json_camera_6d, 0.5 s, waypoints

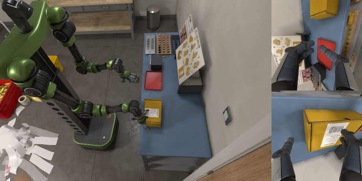R 96 229 1354, 44 23 87, -12 -95 30, 126, tips 0 -73 145, 12 72 146, -12 72 146. L 10 -81 1463, 84 44 31, -48 36 80, 13, tips 0 15 145, 12 -14 147, -12 -14 147. Base. Camera 2155, -9 -54 -83
{"right": {"position": [0.096, 0.229, 1.354], "rotation": [-0.892, 0.234, 0.387, -0.116, -0.946, 0.304], "gripper": 0.126, "thumb": [0.000, -0.073, 0.145], "index": [0.012, 0.072, 0.146], "middle": [-0.012, 0.072, 0.146]}, "left": {"position": [0.010, -0.081, 1.463], "rotation": [-0.245, 0.823, -0.513, -0.480, 0.356, 0.802], "gripper": 0.013, "thumb": [0.000, 0.015, 0.145], "index": [0.012, -0.014, 0.147], "middle": [-0.012, -0.014, 0.147]}, "base": [0.000, 0.000, 0.000]}

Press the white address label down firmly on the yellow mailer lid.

{"right": {"position": [0.088, 0.241, 1.292], "rotation": [-0.880, 0.223, 0.419, -0.055, -0.925, 0.375], "gripper": 0.126, "thumb": [0.000, -0.073, 0.145], "index": [0.012, 0.072, 0.146], "middle": [-0.012, 0.072, 0.147]}, "left": {"position": [0.009, -0.081, 1.463], "rotation": [-0.245, 0.823, -0.513, -0.480, 0.357, 0.802], "gripper": 0.072, "thumb": [0.000, 0.045, 0.145], "index": [0.012, -0.045, 0.147], "middle": [-0.012, -0.045, 0.147]}, "base": [0.000, 0.000, 0.000]}
